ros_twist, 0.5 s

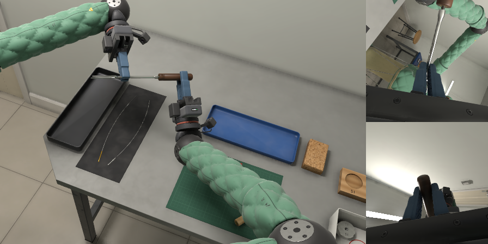R 836 -467 251, 83 29 48, 37 37 -85, 18. L 770 -320 285, -88 -36 -30, -19 -30 94, 5. Camera 55 -527 1018, 63 3 -78, 16 -98 9

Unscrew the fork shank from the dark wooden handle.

right_twist: {linear: {x: 0.000, y: -0.001, z: 0.000}, angular: {x: 0.00, y: 0.00, z: 0.00}}
right_gripper: {position: 0.000}
left_twist: {linear: {x: 0.002, y: 0.001, z: -0.004}, angular: {x: -0.56, y: 1.14, z: 0.26}}
left_gripper: {position: 0.024}
